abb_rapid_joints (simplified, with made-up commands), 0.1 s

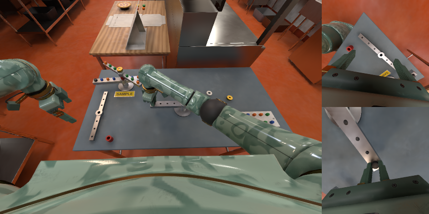R joints 51 -5 -60 67 79 -124 30, 451 31 84, 0 -5 -100, -94 35 -2, 19. L joints 34 77 -40 118 110 -105 9, 354 395 187, 0 -2 -100, 87 50 0, 110. Torso joints 445. Base. Camera 102 -1 617, 51 -1 -86, -3 -100 0
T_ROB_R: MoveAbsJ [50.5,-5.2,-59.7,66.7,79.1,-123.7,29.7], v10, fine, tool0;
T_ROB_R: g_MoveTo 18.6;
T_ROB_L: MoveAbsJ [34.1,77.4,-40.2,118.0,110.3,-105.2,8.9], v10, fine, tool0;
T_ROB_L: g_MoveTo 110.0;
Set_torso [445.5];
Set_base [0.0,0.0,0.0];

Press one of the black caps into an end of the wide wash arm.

T_ROB_R: MoveAbsJ [49.8,-5.3,-60.4,64.8,76.5,-120.3,27.0], v80, fine, tool0;
T_ROB_R: g_MoveTo 0.0;
T_ROB_L: MoveAbsJ [34.2,77.2,-40.3,117.7,110.3,-105.4,8.8], v20, fine, tool0;
Set_base [0.0,0.1,0.0];
